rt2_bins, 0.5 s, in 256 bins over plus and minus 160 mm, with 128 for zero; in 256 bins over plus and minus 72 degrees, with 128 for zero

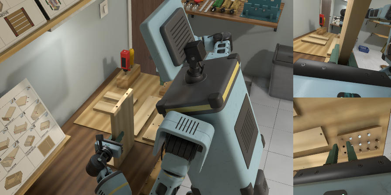R 398 -509 96, 1 0 -100, -1 -100 0, 24. L 391 72 175, 0 -100 1, -100 0 0, 18. Base. Camera -205 1207 1281, 31 -75 -58, -92 -38 0

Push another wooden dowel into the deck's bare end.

0 129 129 109 128 128 129 199 128 128 129 128 128 128 255 128 128 128
